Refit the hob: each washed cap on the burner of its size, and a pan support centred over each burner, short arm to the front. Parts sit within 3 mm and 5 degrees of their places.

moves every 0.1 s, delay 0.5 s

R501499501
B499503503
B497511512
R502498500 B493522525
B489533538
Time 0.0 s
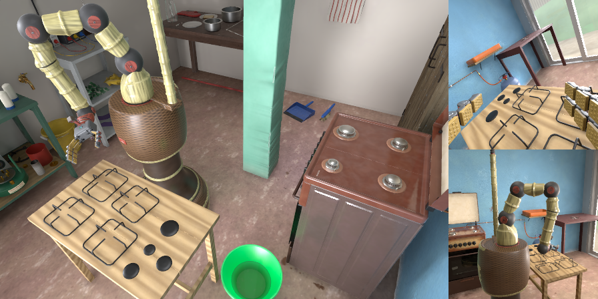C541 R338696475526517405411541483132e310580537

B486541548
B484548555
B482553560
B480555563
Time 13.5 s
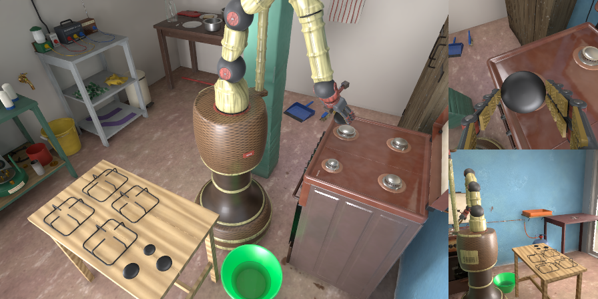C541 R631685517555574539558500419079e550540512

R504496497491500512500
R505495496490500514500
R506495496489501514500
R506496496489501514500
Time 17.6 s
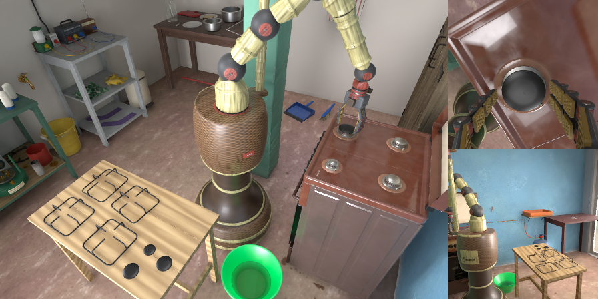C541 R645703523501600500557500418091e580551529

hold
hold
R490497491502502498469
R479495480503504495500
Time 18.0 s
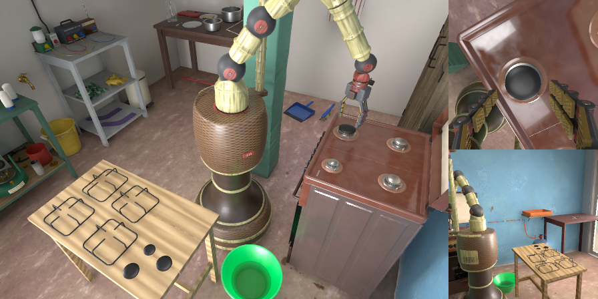C541 R644693522504600501555499417091e573544529

R469495469505506492500
R464497465506508490500
R462499462507510489500
R462500462506510489500
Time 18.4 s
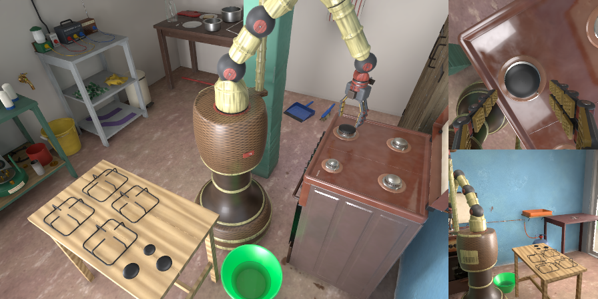C541 R643692521505600502555499416091e571543528

R463500463505510489500
R465500464504510489500
R464500463503511488500
R463500461503512487500
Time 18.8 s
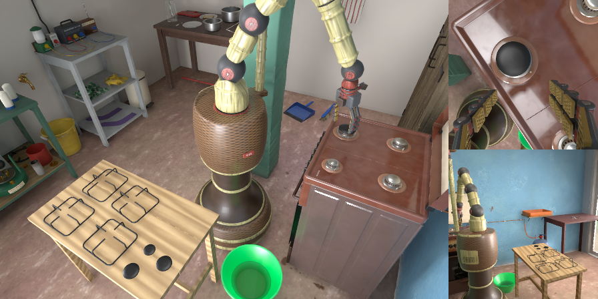C541 R628691505520597510544500410091e558536517

R461500460503513486500
R461500460503513486500
R461500460502514488500
R461500459501514489500
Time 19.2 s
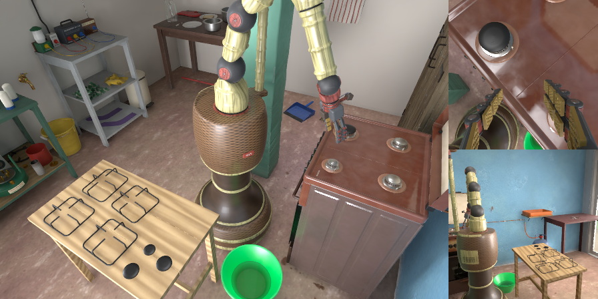C541 R615692491535593513532501405069e548535510

R460500459500514491500
R459500460499515493500
R458500461499515496500
R457500463499515499500
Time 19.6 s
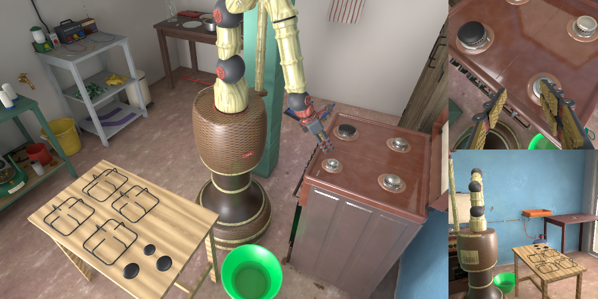C541 R599692474556583508514501401060e531540504

R455501464500514500500
R454500466500514501500
R452501468500515501500
R450502470499515501500
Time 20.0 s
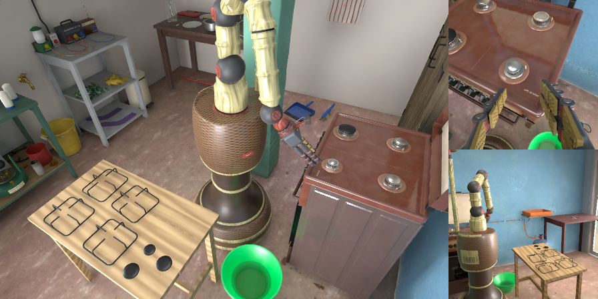C541 R581692457567575495493500400060e520544499

R449506473499515501500
R449510476500514501500
R449513479501514501500
R448514480500514501500
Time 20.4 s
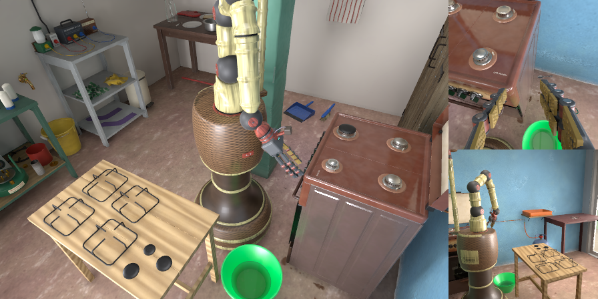C541 R559693440564574480470501405060e508546494

R447514481500514502500
R447514483500514502500
R447514483500514502500
R447515484501514502500
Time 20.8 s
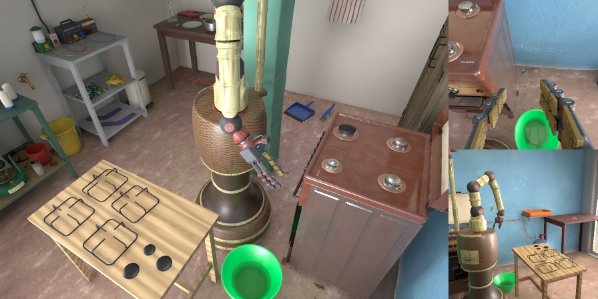C541 R540697431560574469453501412060e501548492

R447514483502513502500
R447514483503513504500
R447514483505513506500
R447514484508512508500e487505490
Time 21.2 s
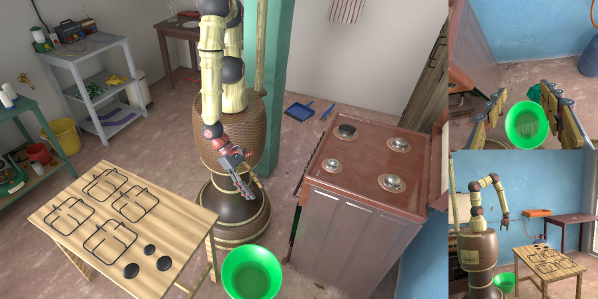C541 R517703423552574457436500423060e491553488

R447514485510511508500e487506487
R446514484511511509500
R446514484512511509500
R446514484513510508500
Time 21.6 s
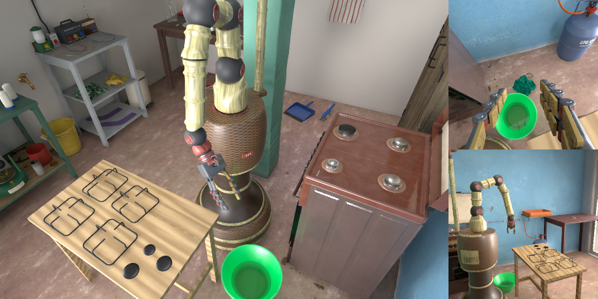C541 R494710416541577451423501436060e480558484

R448513484513509508500
R451512485512509507500e482509470
R454512486511508507500
R455510486510507507500
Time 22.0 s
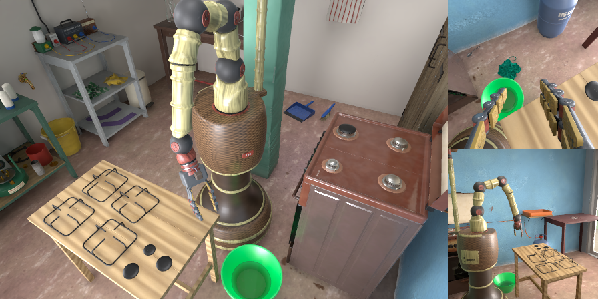C541 R471716410526587457414501450060e473560479

R456511486511507506500
R452512484511507505500
R449514484512506505500
R452516486511505506500
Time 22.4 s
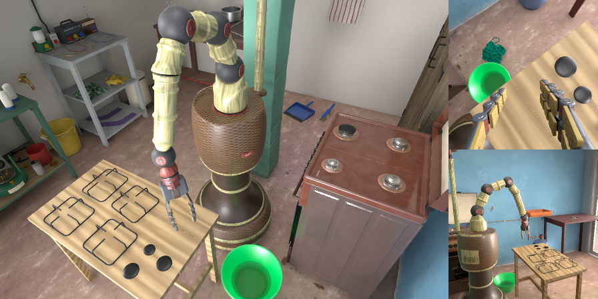C541 R450723404514595471408502462060e464562467

R459517488509505505500
R473517491507503504500
R487516495505502503500
R497510497
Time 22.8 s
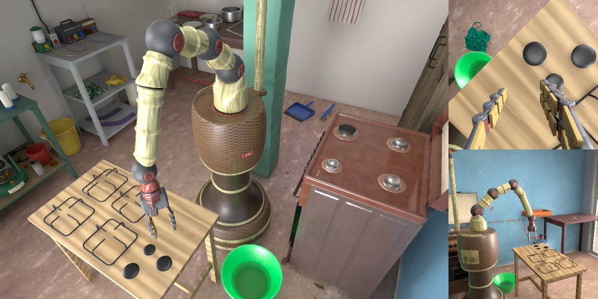C541 R430728398506599486404502471060e455568457

hold
hold
hold
hold
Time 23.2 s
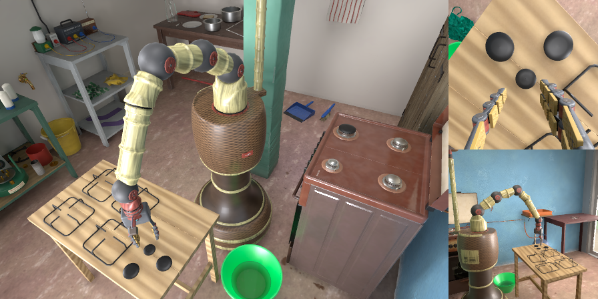C541 R414736395502600499403502477060e448582451

hold
hold
R502498501
hold
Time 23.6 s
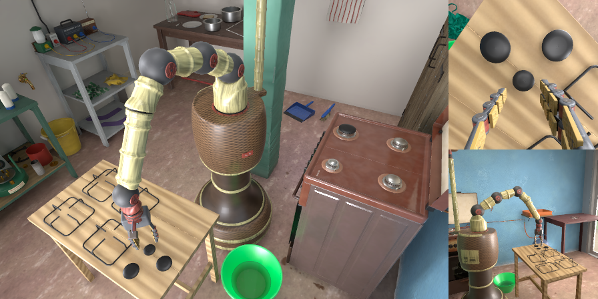C541 R414738394500600500403500478060e448585450

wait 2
R500507497
R500516495499500500500
R500521496
R499518498
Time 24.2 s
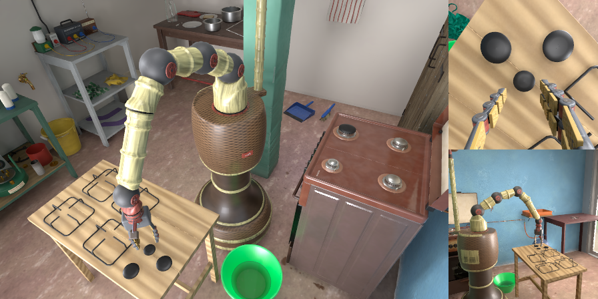C541 R415738394500600500403500478060e448585449

R500513500
R500507501499500501500
R501502501
hold
